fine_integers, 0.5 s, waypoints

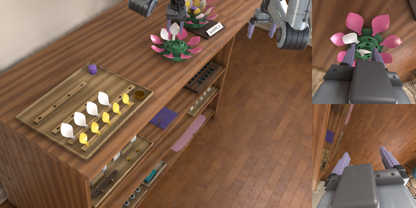R 274 -296 176, 0 0 -100, 0 -100 0, 94. L 437 70 109, 4 -1 -100, -24 -97 0, 50. Base. Camera -1085 437 1071, 71 -14 -69, -14 -99 6
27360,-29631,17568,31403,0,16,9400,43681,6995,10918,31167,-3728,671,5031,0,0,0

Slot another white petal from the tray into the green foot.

27330,-29637,17583,31416,0,1,9400,47165,3690,8874,30791,-5523,876,4131,-9,-3,1
